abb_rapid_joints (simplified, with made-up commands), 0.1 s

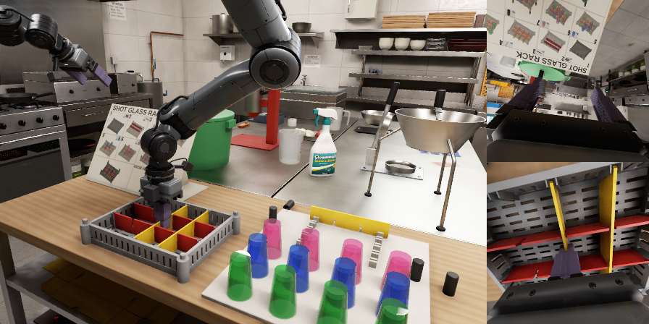R joints 39 23 -105 90 -51 -46 -28, 223 -79 891, 0 -1 -100, -8 -100 1, 3. L joints -29 56 -2 138 -12 -53 66, 423 309 1216, 77 0 -64, 0 100 0, 94. Torso joints 716. Base. Camera -406 -550 1307, 88 36 -31, 38 -92 3
T_ROB_R: MoveAbsJ [39.4,22.7,-104.5,90.2,-50.8,-45.8,-28.1], v10, fine, tool0;
T_ROB_R: g_MoveTo 2.8;
T_ROB_L: MoveAbsJ [-28.6,56.3,-2.2,137.5,-12.4,-53.1,66.2], v10, fine, tool0;
T_ROB_L: g_MoveTo 94.0;
Set_torso [715.8];
Set_base [0.0,0.0,0.0];

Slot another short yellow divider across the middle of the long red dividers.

T_ROB_R: MoveAbsJ [39.3,22.7,-104.6,90.0,-50.6,-45.8,-28.3], v10, fine, tool0;
T_ROB_R: g_MoveTo 19.8;
T_ROB_L: MoveAbsJ [-28.6,56.4,-2.1,137.6,-12.5,-53.1,66.3], v10, fine, tool0;
Set_base [-0.2,0.1,0.0];
